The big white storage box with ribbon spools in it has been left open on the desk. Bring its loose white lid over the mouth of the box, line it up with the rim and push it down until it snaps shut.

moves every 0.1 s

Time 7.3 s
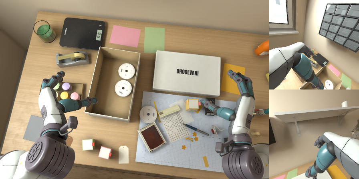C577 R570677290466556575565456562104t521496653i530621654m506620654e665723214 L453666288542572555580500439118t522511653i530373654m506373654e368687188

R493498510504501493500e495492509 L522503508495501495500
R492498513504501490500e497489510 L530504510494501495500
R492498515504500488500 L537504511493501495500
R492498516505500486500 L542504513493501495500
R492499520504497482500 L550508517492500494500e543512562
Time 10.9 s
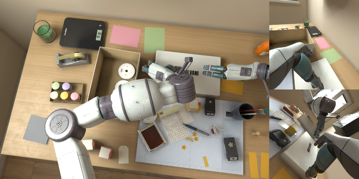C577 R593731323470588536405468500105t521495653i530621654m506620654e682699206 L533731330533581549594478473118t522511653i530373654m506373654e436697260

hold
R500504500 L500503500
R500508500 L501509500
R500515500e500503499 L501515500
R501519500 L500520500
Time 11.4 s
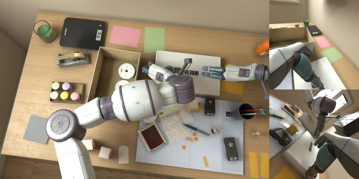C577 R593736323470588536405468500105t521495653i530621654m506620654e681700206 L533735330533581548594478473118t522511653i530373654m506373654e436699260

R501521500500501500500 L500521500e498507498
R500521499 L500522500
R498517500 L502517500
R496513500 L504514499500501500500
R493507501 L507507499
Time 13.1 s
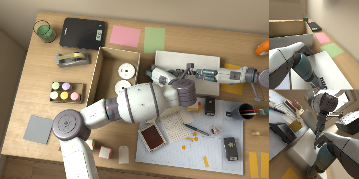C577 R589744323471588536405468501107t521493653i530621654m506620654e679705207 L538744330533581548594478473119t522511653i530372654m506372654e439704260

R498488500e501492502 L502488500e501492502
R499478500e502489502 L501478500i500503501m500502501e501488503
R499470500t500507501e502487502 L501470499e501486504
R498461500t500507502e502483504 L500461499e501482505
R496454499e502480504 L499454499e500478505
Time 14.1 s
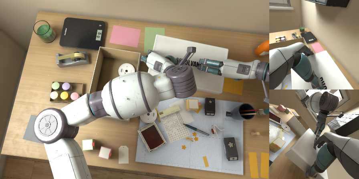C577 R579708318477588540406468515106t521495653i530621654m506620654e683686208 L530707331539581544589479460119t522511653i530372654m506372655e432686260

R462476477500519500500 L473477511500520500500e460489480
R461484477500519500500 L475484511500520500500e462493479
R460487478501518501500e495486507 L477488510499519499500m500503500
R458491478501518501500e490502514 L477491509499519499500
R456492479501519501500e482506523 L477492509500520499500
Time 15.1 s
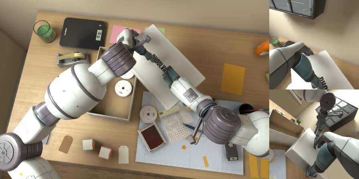C577 R538699298506589546436468570105t521495653i530621654m506620654e666677228 L507698339557582509545478413118t522511653i530372654m506372654e402682241

R447499485501520500500e434490548 L479499504500521499500
R446500485501520500500 L479501503501521499500
R445502486502520500500t501508501e420485542 L479502502501520499500i499505502
R444503488502520500500e416484537 L479502501501520500500
R443503490503520500500e412487531 L479502499501520500500m500504501
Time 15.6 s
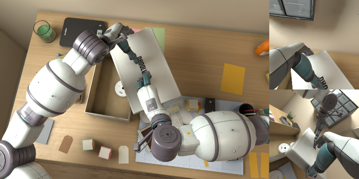C577 R511700291521589542464467587105t522495653i530621654m506620654e630671250 L497698340557582490513480403119t522511653i529372654m506372654e396683236

R443505490502520501500e410483523 L480503497501520500500i500506502
R442507491503520501500e411467515 L480505496501520501500
R443508493503519501500t500509502e412456506 L479506495501519502500e496502495
R444510494503518501500e415473501 L478508493501519502500i500506502e496502495
R449510496503516502500t500510502e425488497 L479507493501516501500
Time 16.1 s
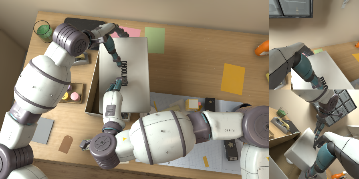C577 R484704287532588535494464593107t521493653i530621654m506620654e586658257 L485701338549584475481483403118t522511653i530373654m506373655e394685233

R456513496503514502500t500512502e436492494 L482511492501514501500
R467511499503510501500e452493493 L485511494501510502500
R475510499502506501500t500512502e465499494 L486510494501507502500
R484509499502503501500t500512502 L489509494500504501500m500503500
R491509500t500513502 L492510495
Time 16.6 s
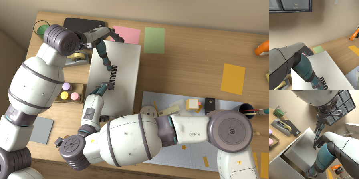C577 R470709285535588533507462592106t521494653i530621654m506620654e563657254 L479705336544585471469484406118t522511653i530373654m506373655e392686231

R496506502 L495507497
L498504498i501506502
hold
Rt500513501
Rt500514501 Li500507502
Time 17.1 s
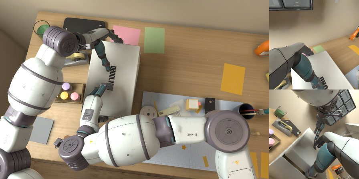C577 R469710285534588534507462592105t521495653i530621654m506620654e561658254 L478706336544585471469484406118t522511653i530372654m506373654e391687230

hold
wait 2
R502499503501501500500t501513502
R502500503501502501500 L502502498500502501500i499508502
R502502503501502502500e501498500 L504503497500503502500
R502503503501502502500e501497500 L506504497500503503500
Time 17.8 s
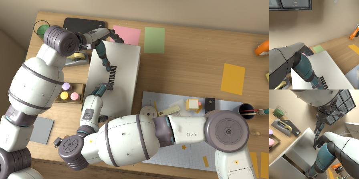C577 R469711285534588533509462592104t521496653i530621654m506620654e561659254 L478707336543586471468485407118t522511653i530372654m506372654e392687230

R503502502502502503500t500512502e502497500 L505504496500502504500
R504503501502502503500 L505505496500502504500m500504501
R505503502502501503500 L504504496500501503500
R504506502 L503506496i500508502
R502505503 L500506498500500501500
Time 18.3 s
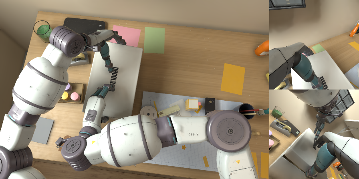C577 R470713284531589534512461591105t521495653i530621654m506620654e563659255 L481708335538588472467484407119t522511653i530372654m506372655e393687231

R501505503502500500500 L499506498
R500504502 L498506497m501505500
R499504502 L497504497
R497504503 L495504498
R497504504501500499500 L494504499500501499500
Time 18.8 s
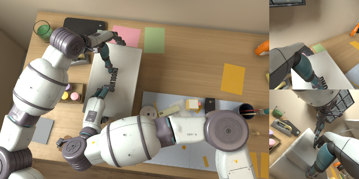C577 R469715284530589535512460591105t521495653i530621654m506620654e562661254 L480710335538588472467485407118t522511653i530373654m506373654e392687231

R497504504501500498500t501512502 L495505499
R498504504501500497500 L496505498499500497500m500504501
R499505503501501496500 L497505498499500496500
R500505503501501496500t501513502 L496507498499500496500
R499505504501500496500 L498507499499501497500
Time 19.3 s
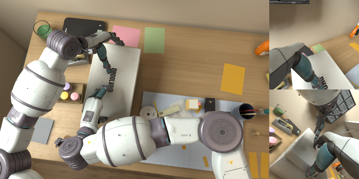C577 R468717285535587534511460591105t521495653i530621654m506620654e558661254 L478712335543586472466487407118t522511653i530373654m506373655e391689229

R501504506500500497500e497497499 L499506501499501498500m499504500
R502503508e498495499 L501504503499501498500
R503502509e501497500 L501504503
R503502508t501514501e503501501 L501505503
R504502507e502502501 L501506501498500501500
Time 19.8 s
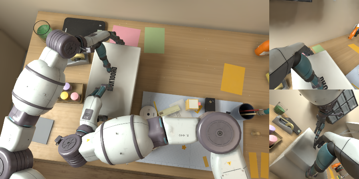C577 R468719286537587534510460591106t521495653i530621654m506620654e557660253 L478714337545585472465488407118t522511653i530372654m505372654e392691230

R503502507500500500500 L501507500i500509503
R503501506 L500506499498500501500m500505501
R502502505499500500500t501515502 L499507499497501500500
Rt501516502 L500507498
R502502505499500500500 L500507498497501501500m501506501
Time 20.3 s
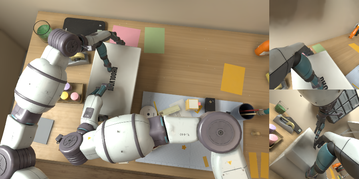C577 R468720287537587532509463592107t522493652i530621654m506620654e558661254 L479716338545584469465485407119t522511653i530372654m505372654e393692231

Rt501517502 L500507498i500511503
R503501504499501500500t501518503 L500507498498500501500
R502501504 L500508497497500501500
R501502504499500500500 L500507497m500506501
R502502504t500519502 L500507498497501501500i500511503
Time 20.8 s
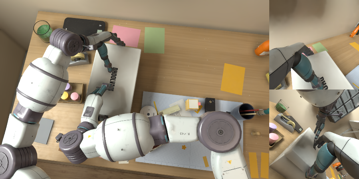C577 R468721287537588529510465593106t522494653i530621654m506620654e558662254 L479719339544584468466482408119t522511653i530372654m506372654e394692232

R502502504499500501500 L500507498497501500500
Rt500519502 L500507498497501500500
R502502504499500500500 L499508498497501501500
L499508498
R502502504500500500500 L500507498498500501500
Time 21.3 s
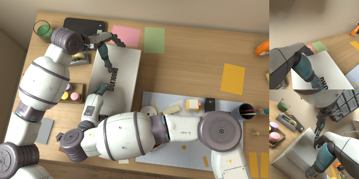C577 R468722287536589526510469594105t522495653i530621654m506620654e559664254 L479721339544583465466479408118t522511653i530372654m506373655e396693233

R502504503 L500507498i499511503
R502505503 L500508498e500499500
R502506503t500517502 L499508498
R502506504 L499508497
R502507504 L499510497m499504500
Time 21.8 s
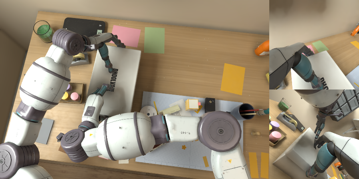C577 R468724287536590526510469595103t520497653i530621654m506620654e559665254 L479723339544583465466479408117t522511653i530374655m506374655e396693233

R502508505 L499511497
R502509505t502515502 L499512497m499503500
R502510505e501512501 L499511497
R502509505t504515502e503519502 L499513497497501501500i499508502
R502509505t504514502e504517502 L500513497m500501500
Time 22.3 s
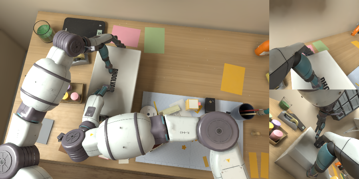C577 R468727287536590525510469595103t519497653i530621654m506620654e559669255 L479725340544583466466480408117t522511653i531373655m506375654e396694233

Rt505514502i500499501 L500512497
R500501502500500500500t505513502 L499500501500500500500
Rt506513502i501498501 Lm500500501
Lt498498501i499508502
Rt504511502i501497501 Li499505501m500498500
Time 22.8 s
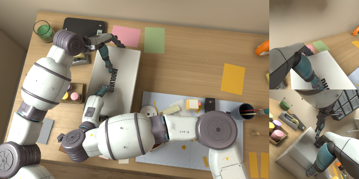C577 R467727286536590525509469595103t521498654i529622654m506620654e559671255 L479726341545582465466479408116t522512652i529377655m506375655e396695233

L500502498i500504501
Rt504510502i501496501 Lm500498499
Rt503507502i500499501m500503500 Lt499500500i500501500m500497499
R500501501t503503501i500503500m500506500 L499501499t499502500i500499500m500497500
R500500500t503498500i500507499m500509500 L500500501i500498499
